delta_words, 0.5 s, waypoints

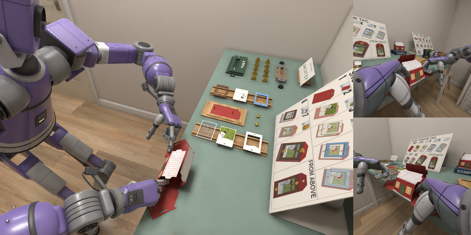R -79 577 314, 8 81 58, 99 -15 8, 68, tips 15 -12 123, 16 100 125, 6 43 75, -10 40 66. L -57 545 451, -39 70 -60, -70 21 69, 68, tips 15 12 123, 14 -98 125, 6 -44 74, -10 -40 66. Base. Camera 581, 0 69 73, 100 0 0

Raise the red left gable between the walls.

R left 2 down 7 tipleft 2 close 15t501500500i498491501m500500500r500500500 L left 11 down 8 away 57 tipaway 1 ccw 7 tipleft 1 open 3t500500500i501493499m500500500r500500500 B500500500
